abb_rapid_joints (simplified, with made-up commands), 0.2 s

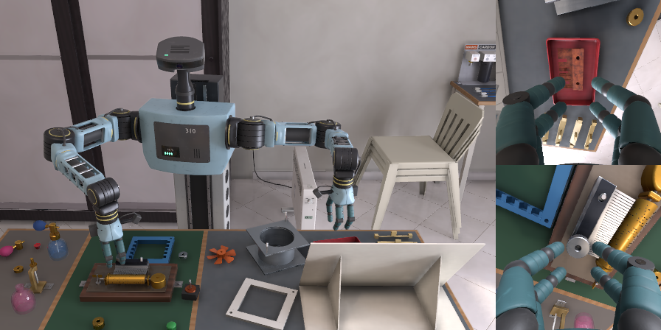R joints 97 25 -101 82 -82 83 -160, 522 -93 882, -1 0 -100, 82 58 -1, 33, tips 19 -24 131, 19 24 131, -19 25 131, -19 -25 131. L joints 102 116 -92 111 88 -100 16, 275 551 920, 0 0 -100, -94 -35 0, 31, tips 19 23 131, 19 -24 131, -19 -23 131, -19 23 131. Torso joints 624. Base. Camera 1536 478 1733, -88 -15 -45, -17 99 0
T_ROB_R: MoveAbsJ [97.1,25.3,-101.5,82.0,-82.0,82.7,-159.8], v10, fine, tool0;
T_ROB_R: g_MoveTo 32.5;
T_ROB_R: Set_thumb [19.0,-24.4,130.7];
T_ROB_R: Set_index [18.6,24.3,131.1];
T_ROB_R: Set_middle [-18.6,24.5,130.8];
T_ROB_R: Set_ring [-18.6,-24.5,130.9];
T_ROB_L: MoveAbsJ [102.1,116.1,-92.5,111.1,87.8,-99.8,15.5], v10, fine, tool0;
T_ROB_L: g_MoveTo 30.9;
T_ROB_L: Set_thumb [18.6,23.4,131.3];
T_ROB_L: Set_index [18.6,-23.6,130.9];
T_ROB_L: Set_middle [-18.6,-23.5,131.0];
T_ROB_L: Set_ring [-18.6,23.3,131.2];
Set_torso [623.7];
Set_base [0.0,0.0,0.0];

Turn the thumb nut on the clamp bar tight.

T_ROB_R: MoveAbsJ [96.9,25.3,-101.2,82.0,-82.3,82.5,-163.7], v10, fine, tool0;
T_ROB_R: Set_index [18.6,25.1,131.3];
T_ROB_R: Set_middle [-18.6,24.6,130.8];
T_ROB_R: Set_ring [-18.6,-24.6,130.8];
T_ROB_L: g_MoveTo 31.0;
T_ROB_L: Set_thumb [18.6,23.1,131.3];
T_ROB_L: Set_index [18.6,-23.4,131.3];
T_ROB_L: Set_middle [-18.6,-23.4,130.9];
T_ROB_L: Set_ring [-18.6,22.8,131.1];
Set_base [0.1,0.0,0.0];
